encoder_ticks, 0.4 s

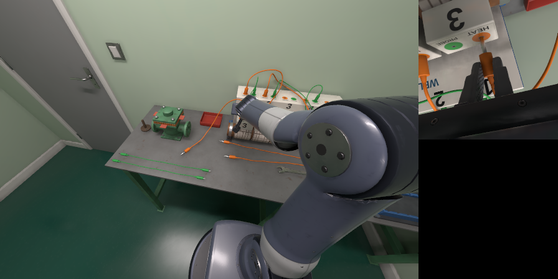R joints -18 19 95 -41 22 52, 598 123 1035, 78 0 -63, 1 100 1, 15. Torso joints 429. Base. Head 12 48. Camera 18 170 1453, 65 14 -74, 21 -98 0
1838,2261,3128,1583,2298,2635,15,429,0,0,2048,2185,2594

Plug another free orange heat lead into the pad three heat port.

1838,2267,3133,1570,2291,2649,0,429,0,0,2048,2185,2594
